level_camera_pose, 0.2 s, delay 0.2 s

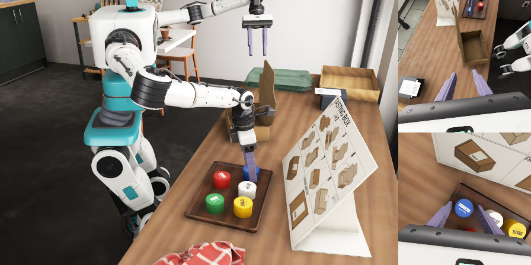R 161 650 962, 17 98 1, 2 0 -100, 77. L 255 419 1548, 1 87 -50, -100 0 -2, 50. Base. Camera 685, -1 47 88, 100 1 0
R540662490517598501502500400077 L564605637501587450400500498050 B500500500

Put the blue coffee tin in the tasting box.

R540663491517598500502500400037
